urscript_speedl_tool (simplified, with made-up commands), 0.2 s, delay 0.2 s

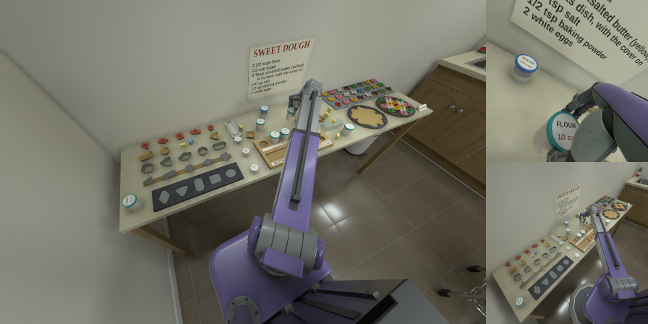R 294 596 827, 0 100 0, -11 0 99, 50, tips 15 13 122, 24 78 123, 6 77 123, -8 30 69, -17 31 61. Base. Camera 722, 0 80 60, 100 0 0

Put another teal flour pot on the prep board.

speedl(in_tool([-0.024, -0.149, 0.055, 0.00, -0.02, 0.33]), a=5)
rq_move(159)
set_thumb([0.000, 0.000, 0.000])
set_index([0.000, 0.000, 0.000])
set_middle([0.000, 0.000, 0.000])
set_ring([0.000, 0.000, 0.000])
set_little([0.000, 0.000, 0.000])
set_base([0.000, 0.000, 0.00])
